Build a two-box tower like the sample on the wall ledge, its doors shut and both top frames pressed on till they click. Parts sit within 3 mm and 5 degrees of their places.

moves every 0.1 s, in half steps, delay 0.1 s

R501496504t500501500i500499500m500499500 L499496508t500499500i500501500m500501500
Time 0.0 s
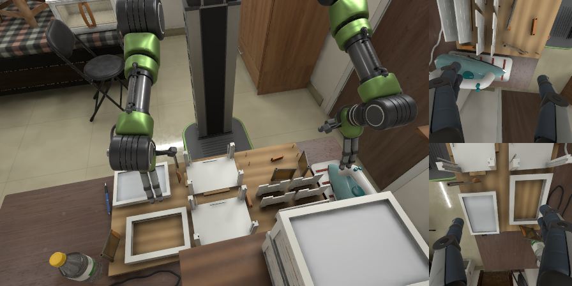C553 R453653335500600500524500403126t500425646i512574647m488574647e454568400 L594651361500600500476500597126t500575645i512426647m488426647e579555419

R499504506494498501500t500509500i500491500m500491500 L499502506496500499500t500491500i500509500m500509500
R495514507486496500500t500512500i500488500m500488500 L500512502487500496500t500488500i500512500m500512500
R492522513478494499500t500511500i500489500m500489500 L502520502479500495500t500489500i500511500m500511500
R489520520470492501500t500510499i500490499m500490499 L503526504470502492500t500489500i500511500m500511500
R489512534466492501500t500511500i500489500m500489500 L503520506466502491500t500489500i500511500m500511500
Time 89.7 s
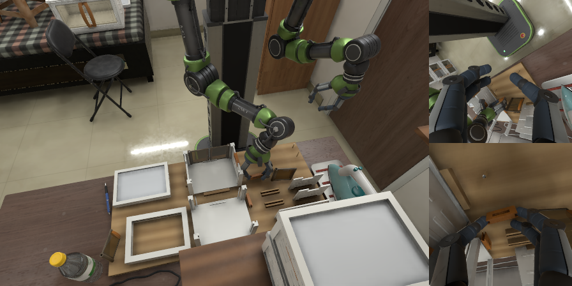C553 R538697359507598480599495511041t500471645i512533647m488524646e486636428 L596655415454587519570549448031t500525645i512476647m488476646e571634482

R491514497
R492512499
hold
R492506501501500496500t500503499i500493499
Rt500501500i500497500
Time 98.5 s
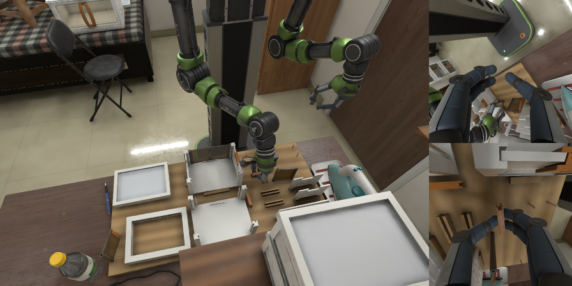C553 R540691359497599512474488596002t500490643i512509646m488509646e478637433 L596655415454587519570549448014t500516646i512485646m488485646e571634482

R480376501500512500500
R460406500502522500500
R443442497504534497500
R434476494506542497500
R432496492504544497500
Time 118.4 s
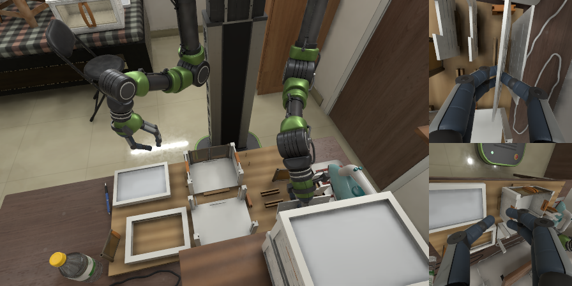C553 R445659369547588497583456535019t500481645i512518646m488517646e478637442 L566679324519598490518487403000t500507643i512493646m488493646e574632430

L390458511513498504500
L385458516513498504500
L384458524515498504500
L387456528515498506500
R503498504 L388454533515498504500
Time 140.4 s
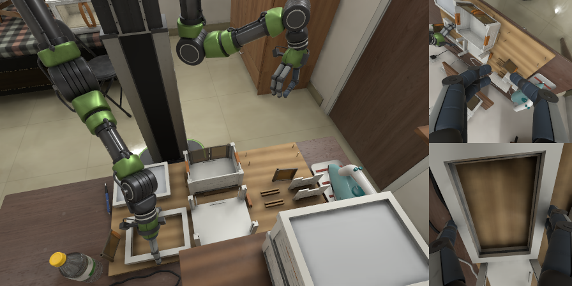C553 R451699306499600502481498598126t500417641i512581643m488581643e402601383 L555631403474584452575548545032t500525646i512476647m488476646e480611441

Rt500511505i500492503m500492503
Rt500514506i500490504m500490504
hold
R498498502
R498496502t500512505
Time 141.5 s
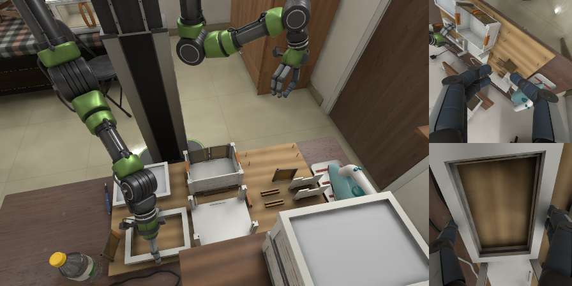C553 R451698306500600502481498598126t500418641i512581642m488581642e402601383 L555631403474584452575548545032t500525646i512476647m488476646e480611441

R499440496
R499408494
R502392500
R513392516
R530404534502498500500
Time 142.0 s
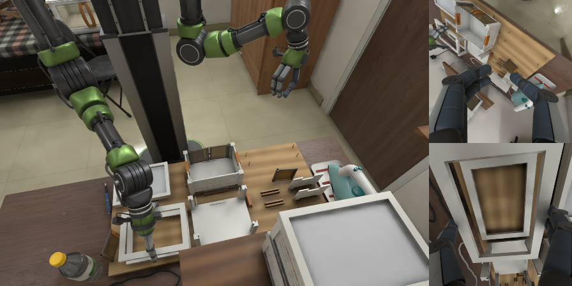C553 R451682305500600501482499598126t500418641i512581642m488581642e398604388 L555631403474584452575548545032t500525646i512476647m488476646e480611441

R551438557504496499500
R574470572
R584492584504498501500
R586498588504498501500
R583498592
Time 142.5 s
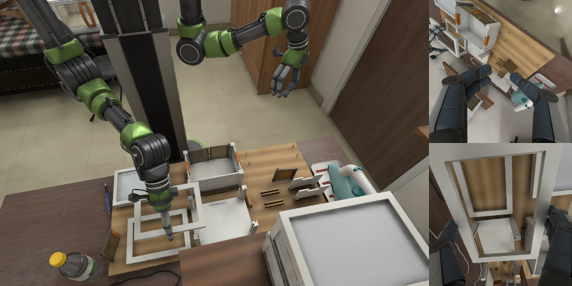C553 R465672319499600503480496598126t500418641i512581642m488581642e399605393 L555631403474584452575548545032t500525646i512476647m488476646e480611441

R579498595
R576496598
R572496600
R568494603500500500500
R565494605498500500500
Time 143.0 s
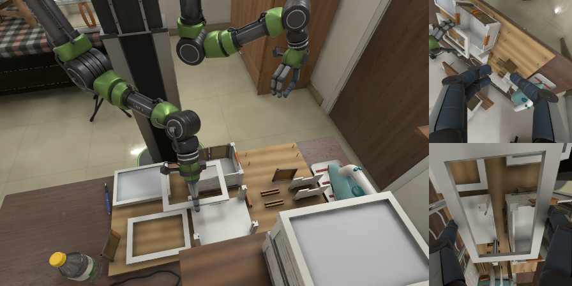C553 R483672340499600504480496598126t500418641i512581642m488581642e405605398 L555631403474584452575548545032t500525646i512476647m488476646e480611441

R558494600498500498500
R549496592498500498500
R536496573498500498500
R525496555
R516496536t500511505i500489505m500489505
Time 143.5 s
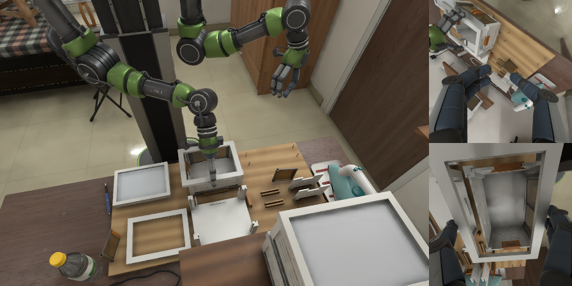C553 R494671360499600502480498598126t500418641i512581642m488581642e410604404 L556631403474584452575548545032t500525646i512476647m488476646e480611441

R508498523
R504498512
hold
hold
hold
hold
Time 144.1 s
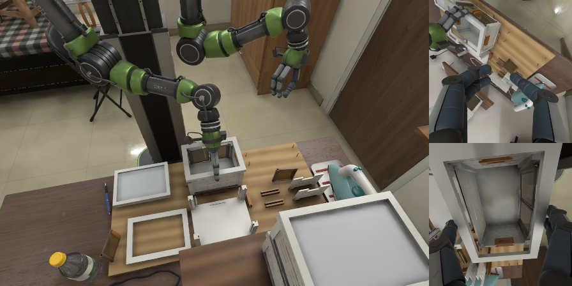C553 R496671364499600502480498598126t500417641i512580643m488580643e411604406 L555631403474584452575548545032t500525646i512476647m488476646e480611441

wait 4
R497506505
R495516507500498498500
R495522507i500491503m500491503
R497520505
R498518502
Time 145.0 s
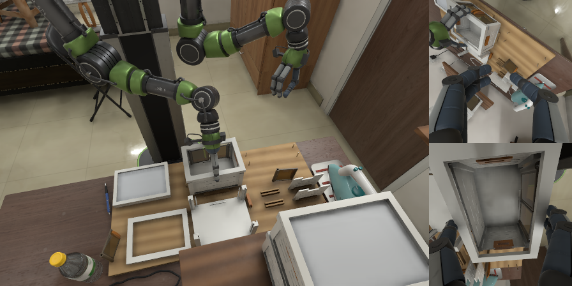C553 R496674364500600502479498598126t500417641i512580643m488580643e411604406 L555631403474584452575548545032t500525646i512476647m488476646e480611441

R498514502
R498512500
R498510500
R498506500
R498502502
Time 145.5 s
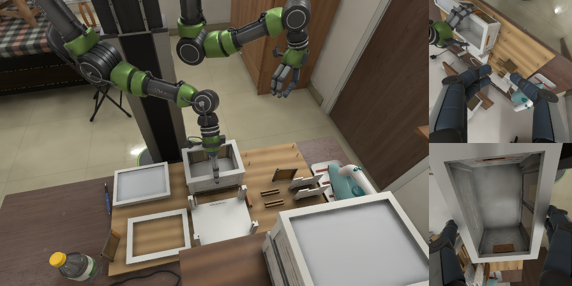C553 R496677364500600502479498598126t500418641i512580643m488580643e411604406 L555631403474584452575548545032t500525646i512476647m488476646e480611441

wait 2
R498506502t500523508i500482507m500482507
R498512502t500538509i500470508m500470508
R498518502t500542509i500467509m500467509
R496524503
R496530503t500542509
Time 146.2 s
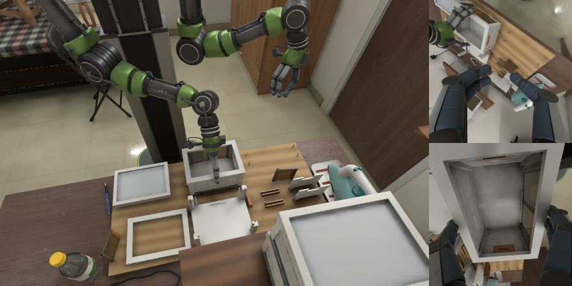C553 R496678364501600501479499598126t500419641i512580643m488580643e412603406 L555631403474584452575548545032t500525646i512476647m488476646e480611441

R496534503500500502500
R494536503
hold
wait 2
R495524505
R495516505
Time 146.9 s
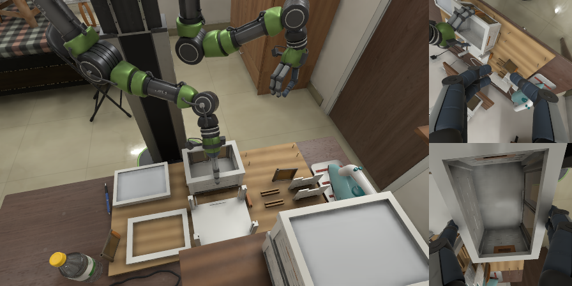C553 R496678364501600501479499598126t500420641i512581642m488581642e412603405 L555631403475584452575548545032t500525646i512476647m488476646e480611441

R495508505
R497502505
R497498505
R497496505
R497494505
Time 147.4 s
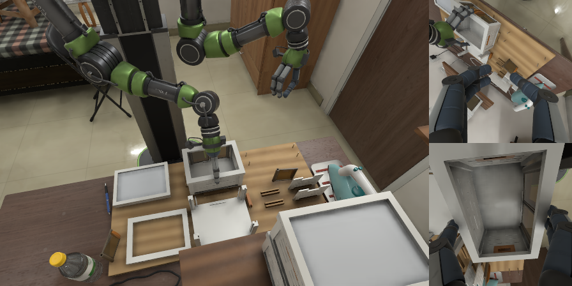C553 R496678364500600502479499598126t500420641i512580643m488580643e412604406 L556631403474584452575548545032t500525646i512476647m488476646e480611441

hold
R496494503
hold
hold
hold
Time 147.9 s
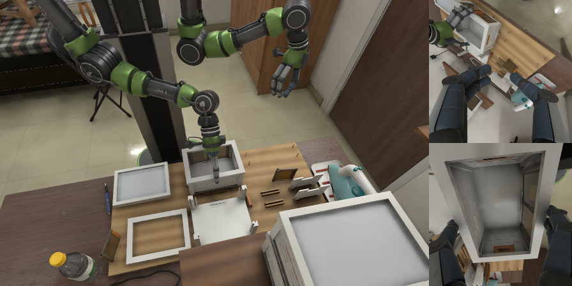C553 R496678364500600501479499598126t500420641i512580643m488580643e411604406 L556631403474584452575548545032t500525646i512476647m488476646e480611441

R498496502
hold
R498500502
R498502502t500523507i500482506m500482506
Rt500502501i500498501m500498501
Rt500499499i500501499m500501499
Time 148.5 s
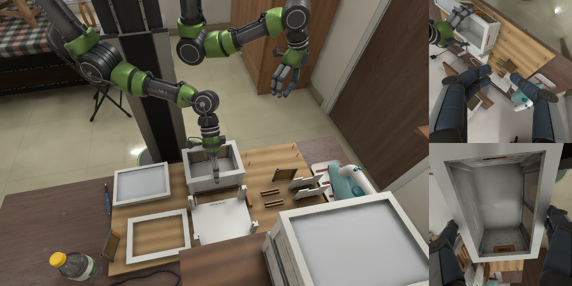C553 R496678364500600502479498598126t500419641i512580643m488580643e411604406 L555631403474584452575548545032t500525646i512476647m488476646e480611441

Rt500498498i500503498m500503498
Rt500499499i500502499m500502499
hold
R498486502t500498499i500502498m500502498
R498460502
R494428499t500498499i500504497m500504497
R487404492t500498499i500505497m500505497
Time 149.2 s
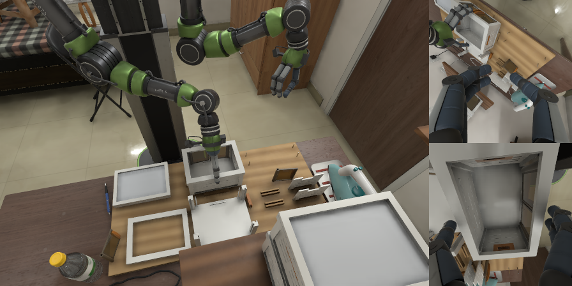C553 R496675364500600502479498598126t500415638i512584640m488584640e411604406 L555631403474584452575548545032t500525646i512476647m488476646e480611441

R465416481t500497499
R434458466t500497499
R406508456500498502500
R394544454t500498499
R390560458
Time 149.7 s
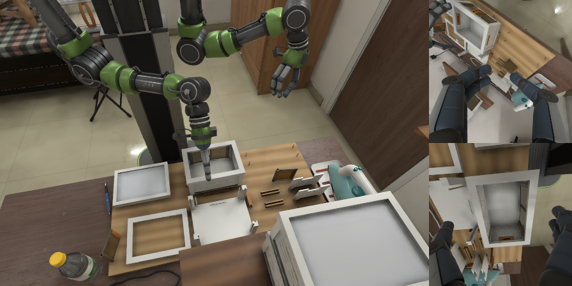C553 R487663359500600502478498598126t500411637i512588637m488588637e402607407 L556631403474584452575548545032t500525646i512476647m488476646e480611441

R391564464
R388564471
R385562479
R382560486
R380558494
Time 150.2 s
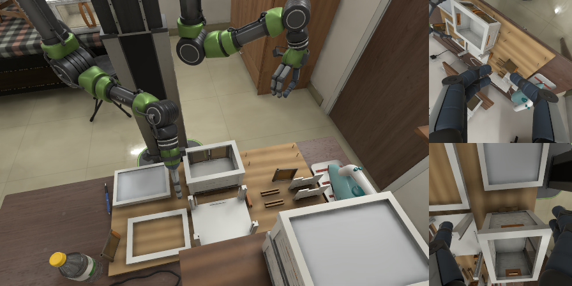C553 R463677351499600502478498597126t500410636i512588637m488588637e385610411 L555631403474584452575548545032t500525646i512476647m488476646e480611441

R381554500
R384550508500502500500
R397542514
R415532515
R439522513
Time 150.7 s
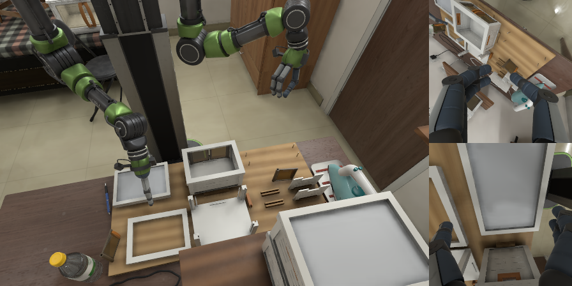C553 R437689351500600503479497598126t500410636i512588637m488588637e371611422 L555631403474584452575548545032t500525646i512476647m488476646e480611441

R461514510498500498500
R479508507
R490502504
hold
hold
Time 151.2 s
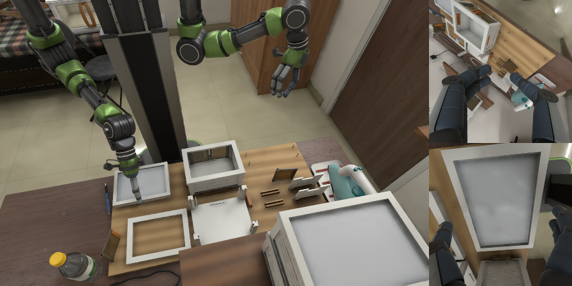C553 R428692352500600502479498598126t500410636i512588637m488588637e366610427 L555631403474584452575548545032t500525646i512476647m488476646e480611441

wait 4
R500516500500502500500
R500532502502502502500
R500538502
R500532502
R500518500
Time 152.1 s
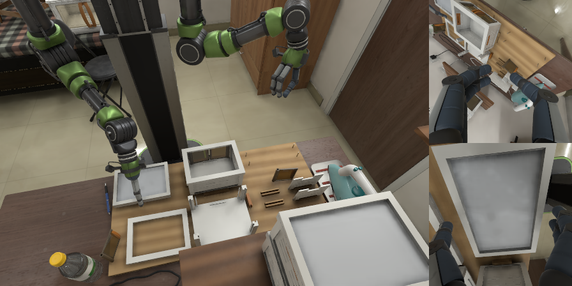C553 R428696352500600503479497598126t500410636i512588637m488588637e368610425 L555631403474584452575548545032t500525646i512476647m488476646e480611441

hold
R498502502
Rt500505504i500497503m500497503
R498500502t500513508i500489507m500489507
Rt500513509i500488508m500488508
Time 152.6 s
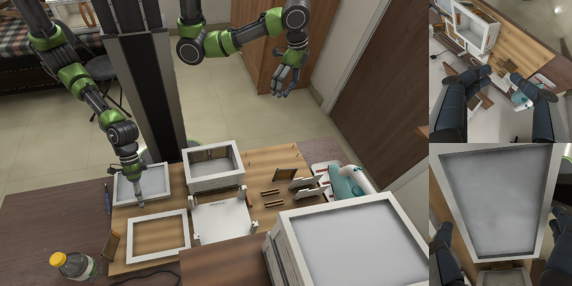C553 R429699352500600503480497598126t500411637i512588638m488588638e368610425 L555631403474584452575548545032t500525646i512476647m488476646e480611441

Rt500512506i500487507m500487507
Rt500503501i500499500m500499500
Rt500508503i500496501m500496501
Rt500514505i500492503m500492503
Rt500515505i500490504m500489504
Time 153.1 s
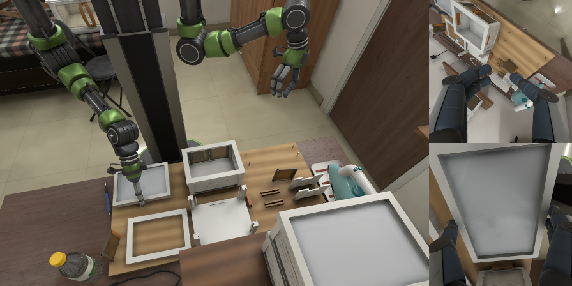C553 R429699352499600503480497598126t500419642i512583641m488583641e368610425 L555631403474584452575548545032t500525646i512476647m488476646e480611441

Rt500514505i500489505m500488505
R498498502i500488505
R498494502t500512505
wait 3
R500498500
hold
hold
R500498500
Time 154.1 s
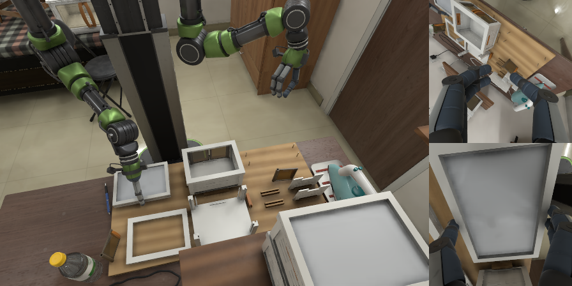C553 R429698352499600503480497598126t500420642i512582642m488582642e368610425 L555631403474584452575548545032t500525646i512476647m488476646e480611441

hold
R500498500
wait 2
R500472500
R500442498
R503410495
R508394497
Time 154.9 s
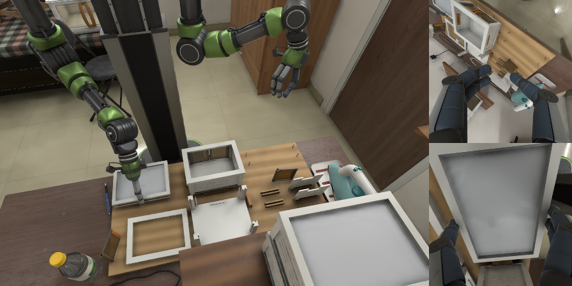C553 R429694352500600503480497598126t500420642i512582642m488582642e368610426 L555631403474584452575548545032t500525646i512476647m488476646e480611441

R529392502
R554402506502500502500
R583430512502498502500
R603456514504498501500
R615474521
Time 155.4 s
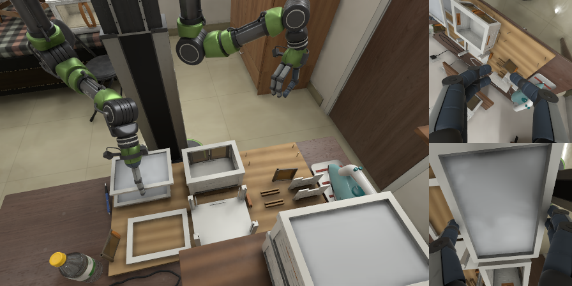C553 R435674352499600503480497598126t500420642i512582642m488582642e369610423 L555631403474584452575548545032t500525646i512476647m488476646e480611441

R617480524
R614478533
R611476538500500500500
R608474546
R607472550
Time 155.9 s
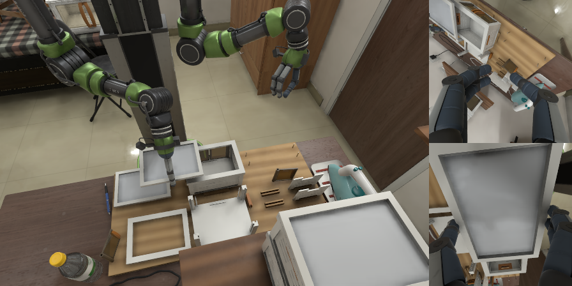C553 R463668358498600504479495598126t500420642i512582642m488582642e384611413 L555631403474584453575548545032t500525646i512476647m488476646e480611441

R604468555500500498500
R600470557498502498500
R590484561
R580502560498502498500
R556524546
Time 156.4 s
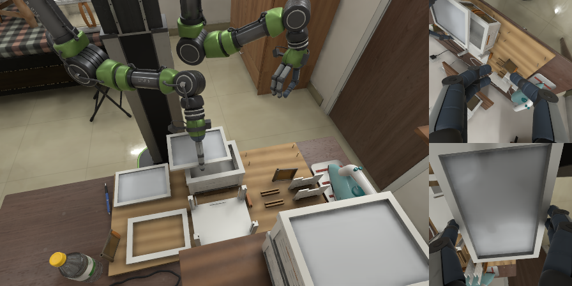C553 R486662370498600503480497598126t500420642i512582642m488582642e400608410 L556631403474584453575548545032t500525646i512476647m488476646e480611441

R531536530
R510534513
R501524506
R498512502
hold
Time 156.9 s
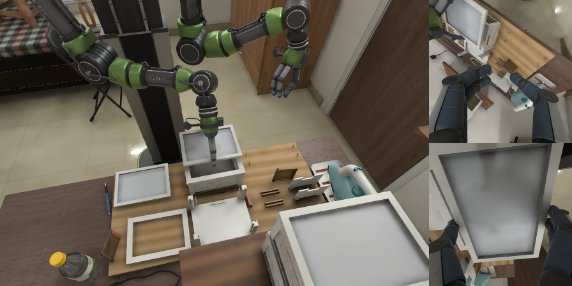C553 R494669376499600502480497598126t500420642i512582642m488582642e407606410 L555631403474584452575548545032t500525646i512476647m488476646e480611441

hold
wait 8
R496498503
hold
hold
R501500478
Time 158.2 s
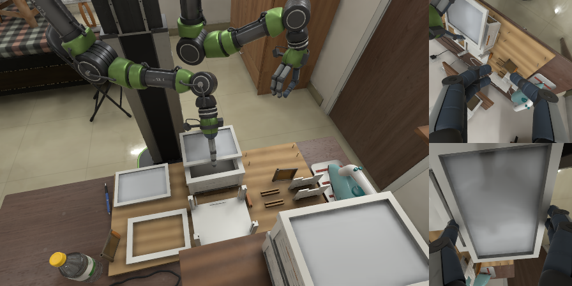C553 R494669376499600503480497598126t500420642i512582642m488582642e407606410 L555631403474584452575548545032t500525646i512476647m488476646e480611441

R507502452
R511504438
R511506440500498498500
R505510457
R502514475
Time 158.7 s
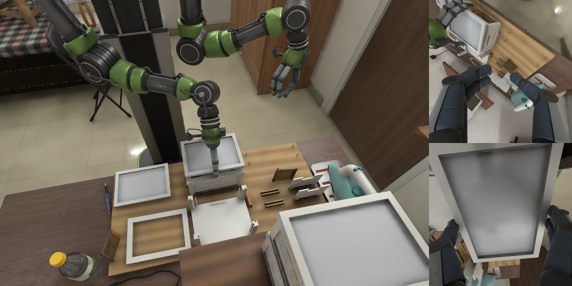C553 R496671366499600503479497598126t500420642i512582642m488582642e410604407 L556631403474584452575548545032t500525646i512476647m488476646e480611441

R499516492
R498516498
R498514500
R498512502
R498508502
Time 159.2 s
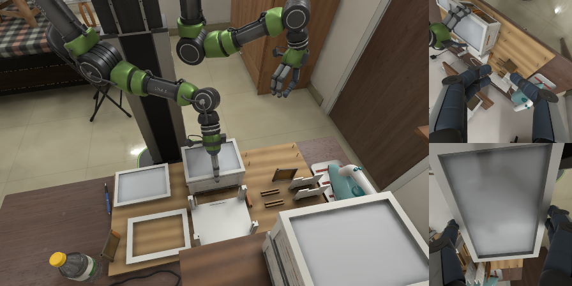C553 R496675364500600503479497598126t500420642i512582642m488582642e412604405 L555631403474584452575548545032t500525646i512476647m488476646e480611441

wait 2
Rt500509504i500492504m500491504
Rt500503501i500497501m500497501
Rt500499500i500501500m500501500
Rt500498499i500502499m500502499
Rt500497498i500503498m500503498
Rt500497497i500503497m500503497
hold
